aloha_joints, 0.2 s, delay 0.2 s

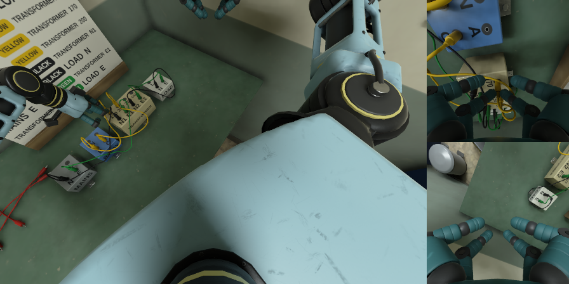R joints 88 63 -63 98 93 -115 -12, 459 -334 324, 0 0 -100, 68 73 0, 33, tips 19 -24 109, 19 24 109, -19 17 131, -19 -17 131. L joints 75 22 -83 62 89 -70 -135, 594 65 101, 8 -31 -95, 99 13 4, 32, tips 19 24 109, 19 -24 109, -19 -10 127, -19 11 128. Torso joints 767. Base. Head -40 68. Camera 97 -39 592, 29 -24 -93, -64 -76 0
[1.317, 0.377, -1.446, 1.090, 1.546, -1.223, -2.354, 0.29, 0.019, 0.024, 0.109, 0.019, -0.024, 0.109, -0.019, -0.010, 0.127, -0.019, 0.011, 0.128, 1.543, 1.100, -1.100, 1.712, 1.622, -2.014, -0.201, 0.29, 0.019, -0.024, 0.109, 0.019, 0.024, 0.109, -0.019, 0.017, 0.131, -0.019, -0.017, 0.131, 0.767, 0.000, 0.000, 0.000, -0.700, 1.180]

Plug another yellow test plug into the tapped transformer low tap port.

[1.315, 0.375, -1.451, 1.089, 1.542, -1.222, -2.351, 0.29, 0.019, 0.024, 0.109, 0.019, -0.024, 0.109, -0.019, -0.018, 0.129, -0.019, 0.019, 0.129, 1.543, 1.102, -1.099, 1.716, 1.623, -2.014, -0.200, 0.29, 0.019, -0.024, 0.109, 0.019, 0.024, 0.109, -0.019, 0.017, 0.131, -0.019, -0.017, 0.131, 0.767, 0.000, 0.000, 0.000, -0.700, 1.180]
